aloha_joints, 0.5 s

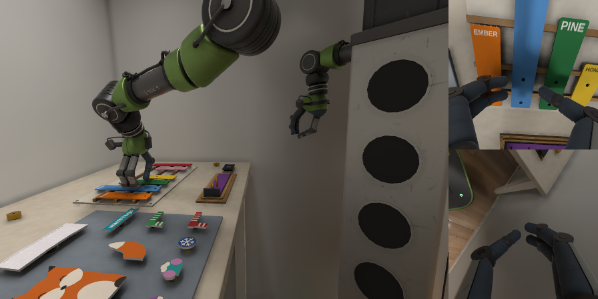R joints 1 -38 124 0 -94 -2, 277 -224 133, 53 0 -85, 85 0 53, 6, tips 0 -13 146, 12 11 147, -12 11 147. L joints 27 -9 85 41 -68 95, 403 307 23, 0 -1 -100, 71 -71 0, 44, tips 0 31 130, 12 -30 131, -12 -30 131. Torso joints 841. Base. Camera -231 466 218, 80 -57 -17, -58 -81 -3
[0.464, -0.151, 1.489, 0.722, -1.192, 1.665, 0.35, 0.000, 0.031, 0.130, 0.012, -0.030, 0.131, -0.012, -0.030, 0.131, 0.025, -0.665, 2.171, -0.004, -1.640, -0.026, 0.05, 0.000, -0.013, 0.146, 0.012, 0.011, 0.147, -0.012, 0.011, 0.147, 0.841, 0.000, 0.000, 0.000]

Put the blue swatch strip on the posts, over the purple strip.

[0.465, -0.135, 1.426, 0.735, -1.157, 1.630, 0.22, 0.000, 0.022, 0.130, 0.012, -0.021, 0.131, -0.012, -0.021, 0.131, 0.025, -0.665, 2.171, -0.004, -1.640, -0.026, 0.05, 0.000, -0.013, 0.146, 0.012, 0.010, 0.146, -0.012, 0.010, 0.146, 0.841, 0.000, 0.000, 0.000]
